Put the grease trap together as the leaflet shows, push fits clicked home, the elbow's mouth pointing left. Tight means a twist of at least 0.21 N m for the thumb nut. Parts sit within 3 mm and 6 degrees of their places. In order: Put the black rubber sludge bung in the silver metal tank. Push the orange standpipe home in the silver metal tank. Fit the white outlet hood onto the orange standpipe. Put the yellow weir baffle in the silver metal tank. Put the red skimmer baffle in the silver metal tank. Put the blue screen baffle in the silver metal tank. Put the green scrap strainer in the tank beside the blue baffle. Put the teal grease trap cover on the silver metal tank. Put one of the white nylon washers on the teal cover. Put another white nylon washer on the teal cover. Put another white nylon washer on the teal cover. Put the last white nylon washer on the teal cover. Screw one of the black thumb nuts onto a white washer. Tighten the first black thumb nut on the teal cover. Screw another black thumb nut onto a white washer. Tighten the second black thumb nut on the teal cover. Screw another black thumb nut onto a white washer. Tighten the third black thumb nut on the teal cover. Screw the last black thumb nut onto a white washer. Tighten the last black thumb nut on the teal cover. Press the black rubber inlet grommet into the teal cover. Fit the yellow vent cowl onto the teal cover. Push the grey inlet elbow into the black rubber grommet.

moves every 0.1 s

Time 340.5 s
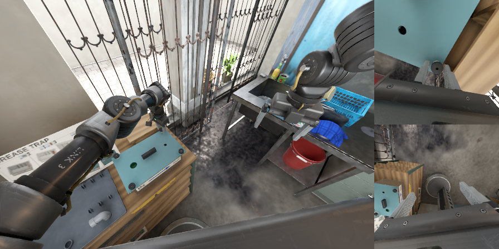C548 R574588320500600500589500455110e629506295 L459656377500600500415500552035e450568317

L500500500500440500500e501500500
L500500500500443500500e502501499
L500500500500461500500
L500500500500483500500
hold
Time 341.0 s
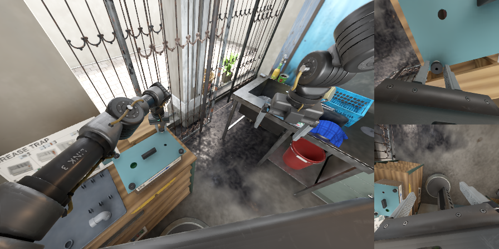C548 R574588320500600500589500455110e629506295 L460656377500600500402500481035e451569317

hold
hold
L499500500500503500464
L500499500500509500500
L500499500500527500500
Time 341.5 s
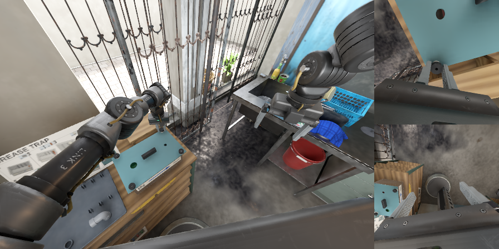C548 R574588320500600500589500455110e629506295 L459656377500600500401500488027e451569317

L500499500500546500500
L500499500500558500500
L500499500500561500500
L500499500500561500500e493489502
L501499500500560500500e498495501
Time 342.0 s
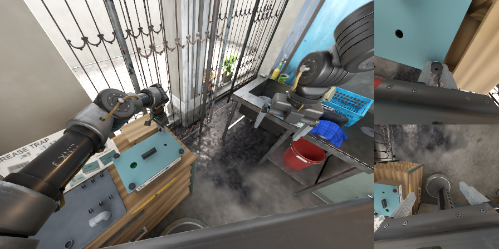C548 R574588320500600500589500455110e630506295 L459657377500600500433500574027e445563318

L501499500500560500500e500499500
L501499500500560500500e501500500
L501499499500561500500e501500501
L501499499500561500500e500499500
L501499499500561500500e501500500
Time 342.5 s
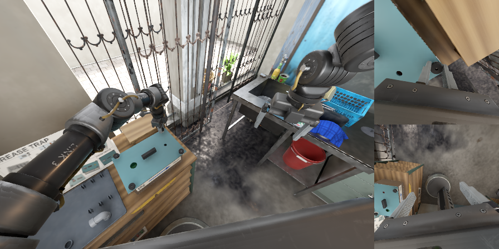C548 R574588320500600500589500455110e630506295 L459656377500600500527500596027e445563318

L501499499500560500500e501500500
L501499499500561500500e501500500
L501499499500561500500e501500500
L501500498500560500500e499499500
L501500498500560500500e499499500
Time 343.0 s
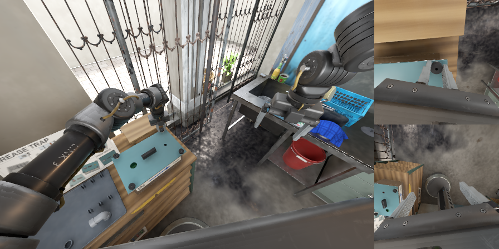C548 R574588320500600500589500455110e630506295 L459656377500600500595500530027e446563318

L501500498500561500500e499499500
L500500498500561500500e499500500
L500500498500561500500e499500500
L500500498500560500500e499501500
L500500498500560500500e499500500
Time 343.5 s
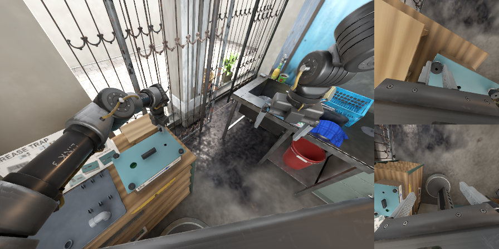C548 R574588320500600500589500455110e629506295 L459656377500600500576500435027e445563318

L500500498500560500500e499499500
L500500498500561500500e500500500
L499500499500560500500e500500500
L499500499500560500500e499499500
L499500499500557500500
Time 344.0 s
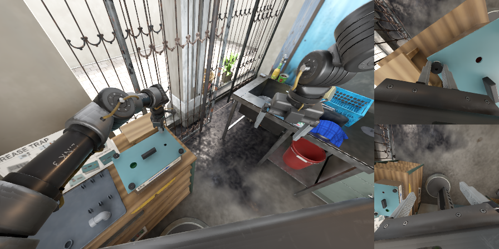C548 R574588320500600500589500455110e629506295 L459656377500600500486500401027e445562319

L499500499500538500500
hold
L499500499500503500500
hold
hold
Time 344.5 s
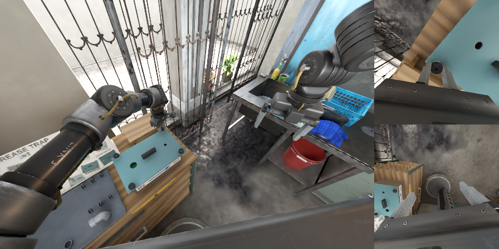C548 R574588320500600500589500455110e629506295 L459656377500600500462500408027e445560319

L499500499500496500510
L499500499500490500509
L499500500500472500500e503510498
L500499500501453500500
L501500500500441500500
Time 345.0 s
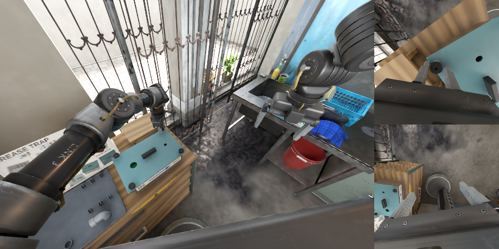C548 R574587320500600500589500455110e630506295 L460656377500600500504500400036e445563319

L500499500500437500500e515518495
L500501499500438500500e514515496
L499500499500438500500e506506499
L499500499500438500500e503503500
L500500499500438500500e500500500
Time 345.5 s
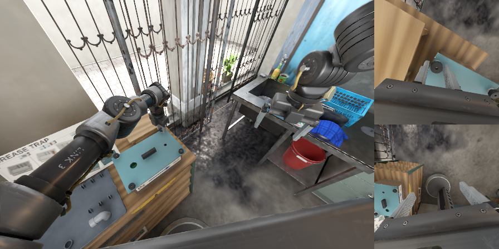C548 R574588320500600500589500455110e629506295 L459656377500600500588500452036e449568317

L500500500500437500500e501500500
L500500501500438500500e499498501
L500500500500437500500e502501500
L500500499500438500500e501501500
L500500499500437500500e502501501
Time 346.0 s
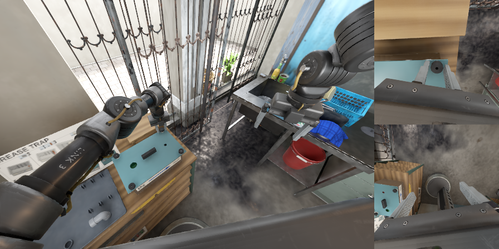C548 R574588320500600500589500455110e629506295 L459657377500600500586500552036e450569317

L500500500500438500500e498498500
L500500500500438500500e500499500
L500499500500438500500e501500500
L500500500500437500500e501500500
L500500500500438500500e499499500
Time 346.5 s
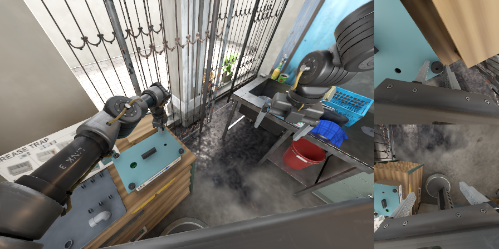C548 R574588320500600500589500455110e629506295 L459656377500600500499500600036e450569317

L499499500500438500500e500499500
L499500499500438499500e500502500
L500500499500438500500e501501499
L500500500500437500500e500500500
L501499500500438500500e500499500
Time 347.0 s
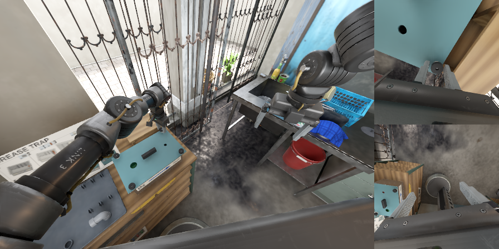C548 R574588320500600500589500455110e630506295 L460656377500600500413500550036e450568317

L499500500500438500500e500500500
L499500500500438500500e501501499
L499500500500441500500e501501499
L500500500500460499500
hold
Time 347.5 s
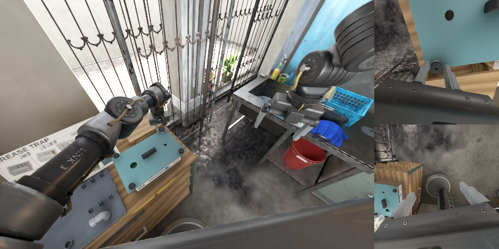C548 R574588320500600500589500455110e629506295 L459656377500600500406500467036e451569317

L500500500500497500500
hold
hold
hold
L500500500500503500464
L500500500500509500500
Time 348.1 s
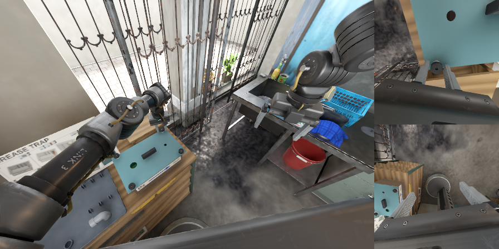C548 R574588320500600500589500455110e629506295 L459656377500600500405500468036e451569317

L500500500500527500500
L500500500500546500500
L500500500500558500500
L500500500500560500500
L500500500500560500500e493491501
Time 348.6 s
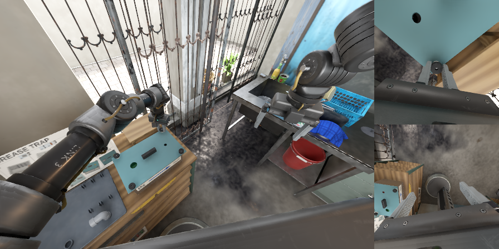C548 R574588320500600500589500455110e630506295 L459657377500600500407500537027e446564318

L500500500500560500500e496495500
L500500499500561500500e498500500
L501500499500561500500e500501500
L501500499500560500500e500501500
L501500499500560500500e501501500
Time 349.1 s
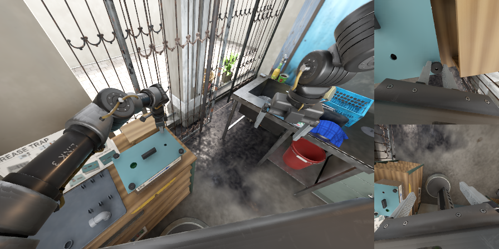C548 R574588320500600500589500455110e630506295 L459657377500600500481500598027e445563318

L501500499500560500500e500500500
L501500499500559500500e500500500
L501500499500559500500e500500500
L501500499500561500500e500500500
L501500499500561500500e501500501
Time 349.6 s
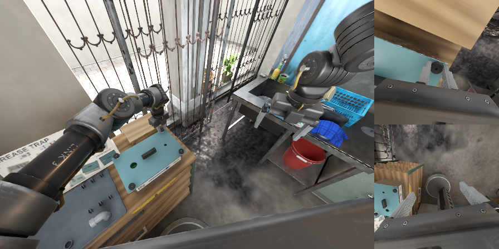C548 R574588320500600500589500455110e630506295 L459657377500600500572500569027e445563318

L501500499500561500500e501500501
L500500498500561500500e500500501
L500500498500560500500e500501501
L500500498500559500500e500501501
L500500498500557500500e500500501
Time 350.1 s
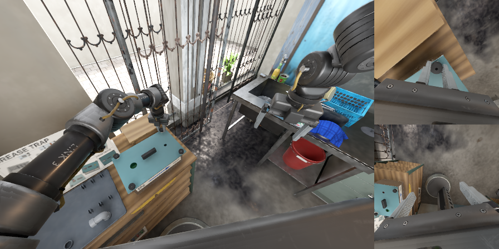C548 R574588320500600500589500455110e629506295 L459657377500600500597500476027e445563318

L500500498500548500500
L500500498500539500500e499499500
L500500499500532500500
L500500499500530501500e503503499
L500500499500530500500
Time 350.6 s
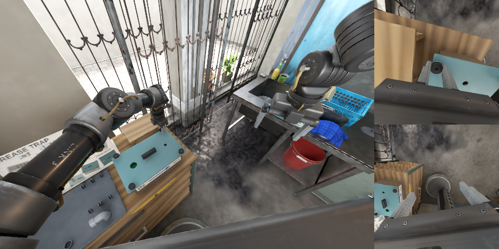C548 R574588320500600500589500455110e629506295 L459657377500600500561500421027e445563318

L500500499500529500500e501502500
L500500499500523500500
L500500499500516500500
L500500500500494500500
hold
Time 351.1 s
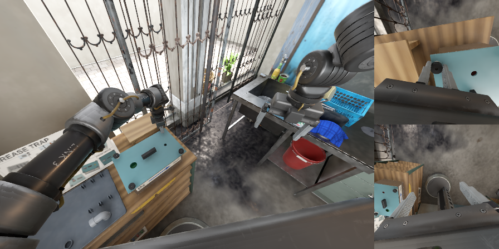C548 R574588320500600500589500455110e629506295 L459657377500600500536500407027e445563318

hold
hold
hold
L500500500500511500500
L499500500500523500500e498498499
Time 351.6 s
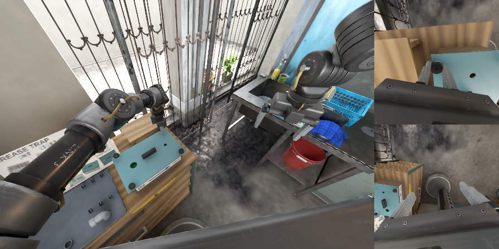C548 R574588320500600500589500455110e629506295 L459657377500600500535500406027e446563318

L499500500500532500500e499499500
L499500500500531500500e501502500
L500500500501521500500
L500500500501510500500
hold
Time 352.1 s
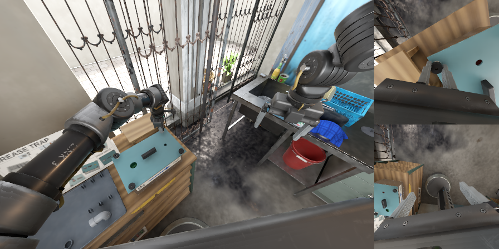C548 R574587320500600500589500455110e630506295 L459657377500600500502500400026e445563319

hold
L500500500500515500500
L500500500500527500500
L500500500500525500500
hold
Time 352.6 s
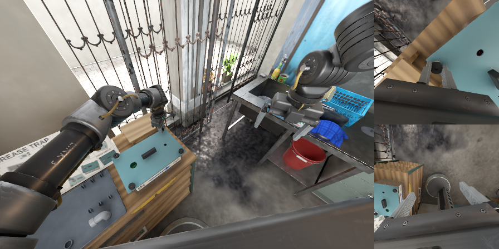C548 R574588320500600500589500455110e629506295 L459657377500600500476500403025e444561319

hold
hold
L499500500500501500511
hold
hold
hold
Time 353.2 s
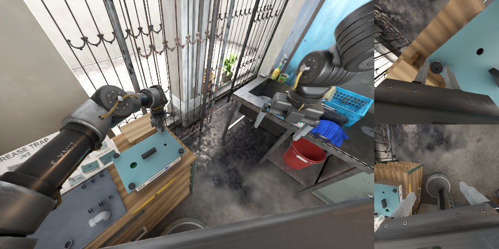C548 R574588320500600500589500455110e629506295 L459657377500600500475500403036e444561319

hold
L500499500e502506499
Le502506499
hold
hold
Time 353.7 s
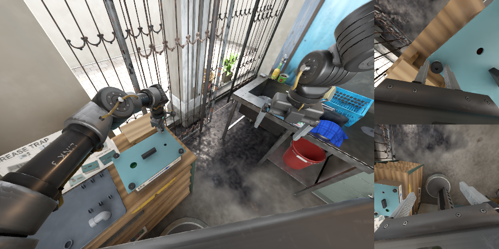C548 R574587320500600500589500455110e629506295 L459656377500600500475500403036e445562319

L500490499
L499480498500500501527
L494465494
L488460487500498500500e464461502
L476465476500496500500e445464499
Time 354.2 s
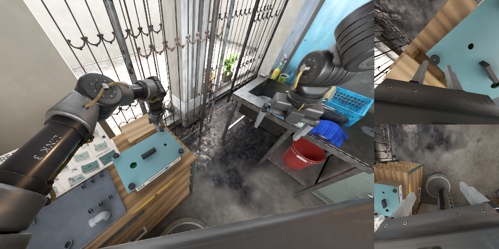C548 R574588320500600500589500455110e629506295 L457646375499600501476500403050e437551319

L467479464499494500500e433473495
L459493457499492500500e429482490
L458501456500492499500
L458507455500492499500
L459507455499492500500
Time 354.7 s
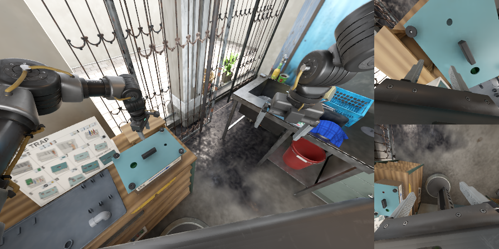C548 R574587320500600500589500455110e630506295 L440641356500600501487501401063e405542314

L459507455499491500500
L458508455499491500500
L458508455499492500500
L459509456499492500500
L459509456500492500500
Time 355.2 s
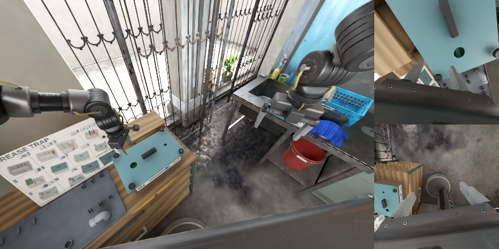C548 R574587320500600500589500455110e630506295 L421645335500600500501500400063e381543302

L459510456500492500500e457502466
L459510456499492500500e458504463
L459510456499492500500e458514458
L459512455499492500500
L459512456500492500500
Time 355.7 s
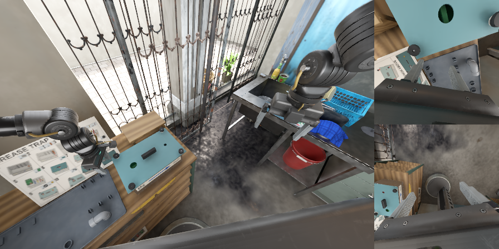C548 R574587320500600500589500455110e629506295 L401650313500600500514500401063e360548282

L460512457500492500500
L460512457500492500500e467515445
L460512457500492500500e472516441
L459513457500492500500
L460513458500492500500
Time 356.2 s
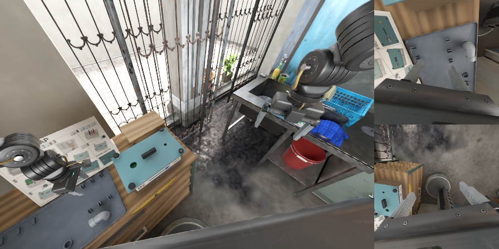C548 R574587320500600500589500455110e630506295 L382655293500600500527500404063e345554256

L460514457500492500500
L460514457500492500500
L460515457500492500500
L460515457500492501500
L460516458500493501500
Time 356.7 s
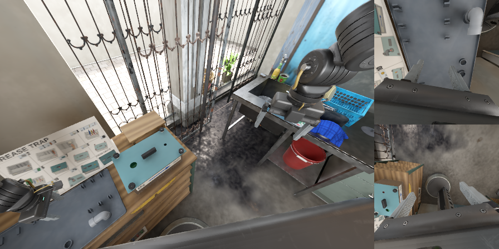C548 R574587320500600500589500455110e630506295 L363663272500600500540500408063e340557227

L460516457500493500500
L460516458500492500500
L461516458500492500500e502496467
L461517458500492500500
L460518457500492500500
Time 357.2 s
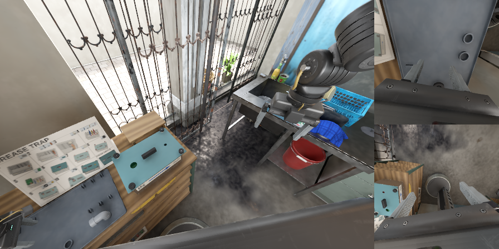C548 R574587320500600500589500455110e630506295 L344671251500600500551500414063e342557209

L461518459500492501500
L461517459500493501500e500495492
L464516462500493500500e500496498
L468513466500494500500e498497503
L474511473500495500500
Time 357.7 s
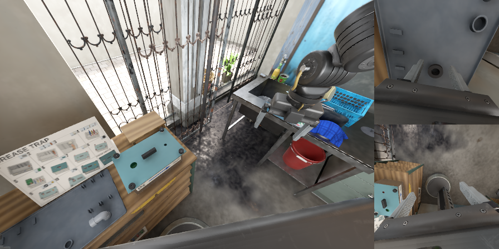C548 R574588320500600500589500455110e630506295 L326679232500600500561500421063e342555206

L481508480500496501500
L488506486
L494502493
hold
hold
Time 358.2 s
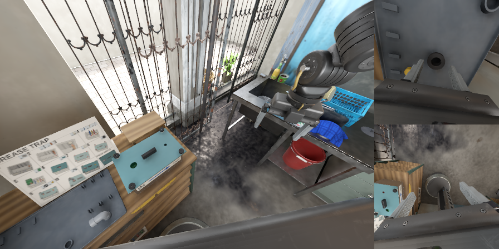C548 R574588320500600500589500455110e630506295 L320682226500600500564500423063e342556207

L500500500
hold
L500504500
L500512501
L500517501500500499500
L500518501
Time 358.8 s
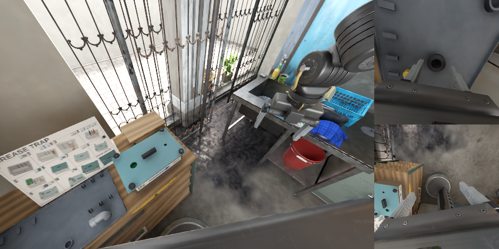C548 R574588320500600500589500455110e629506295 L320685226500600500564500423063e341558210

L500513501
L500507500
hold
L500499499
L500499500500500500477
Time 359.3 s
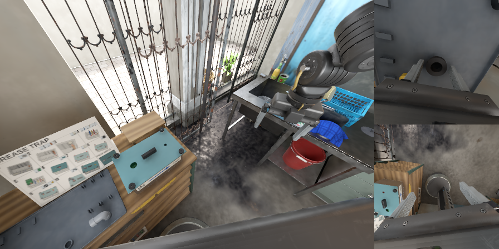C548 R574588320500600500589500455110e630506295 L320689226500600500564500423063e341561213

hold
hold
hold
hold
hold
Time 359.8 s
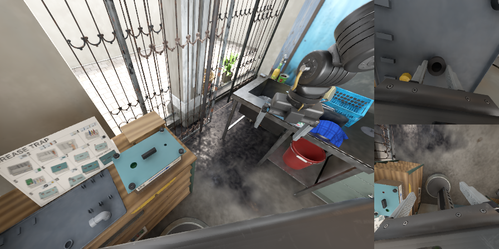C548 R574588320500600500589500455110e630506295 L320689226500600500564500423043e341561213

hold
hold
L500491501
L503481502
L511469509
L521464517
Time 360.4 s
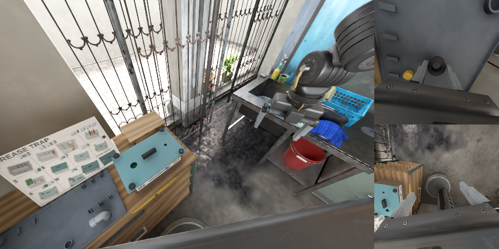C548 R574588320500600500589500455110e630506295 L322683227500600500564500423042e342557208

L533468528
L541477534500500500500
L545485539
L545487538
L545486538
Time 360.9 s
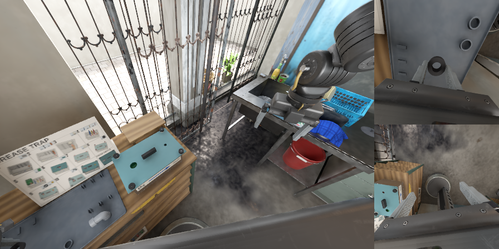C548 R574588320500600500589500455110e629506295 L340672243500600500564500423042e342553204

L546485538
L545485538
L546486538
L546486538
L546486539
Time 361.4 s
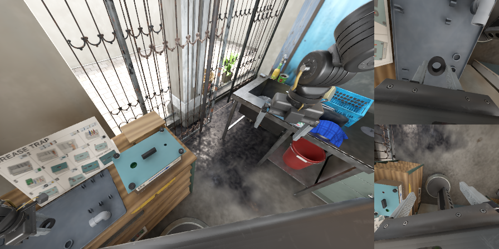C548 R574588320500600500589500455110e629506295 L361664262500600500564500423042e340558217

L545487538
L545486538
L546486537
L546485538
L546486538e514505564
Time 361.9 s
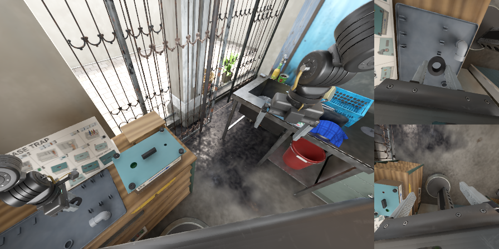C548 R574588320500600500589500455110e630506295 L383658280500600501564500423042e342565242

L545486538e520495569
L546486538e524482572
L546485538e531475572
L545485537e535474566
L545485537
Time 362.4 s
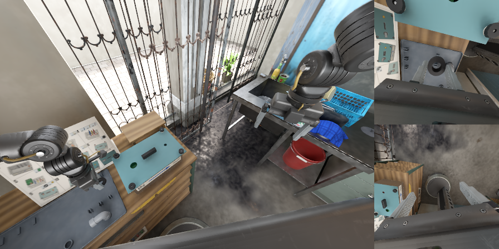C548 R574588320500600500589500455110e630506295 L404651298500600500564500423042e355558275

L545486537e539482553
L545486537e542481548
L543489536e544485543
L541494534e540492536
L532508526
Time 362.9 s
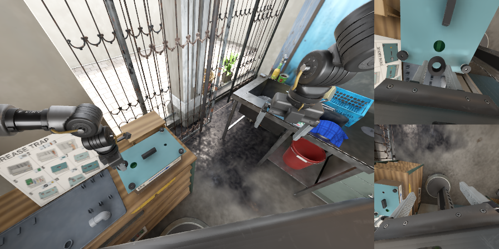C548 R574587320500600500589500455110e629506295 L425645316500600500564500423042e374550298

L520520517
L509524507
L501518502
L499510500
hold
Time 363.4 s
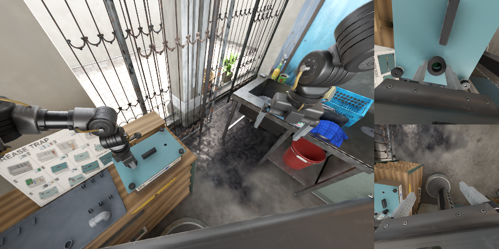C548 R574588320500600500589500455110e630506295 L431654321500600500564500423044e381556302

hold
hold
hold
L500502500
L499505500500500500492
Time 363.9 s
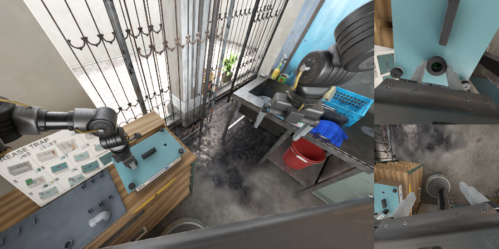C548 R574588320500600500589500455110e629506295 L431654321500600500564500423048e380557302

L500506499
L500506500
hold
L500502500
hold
hold
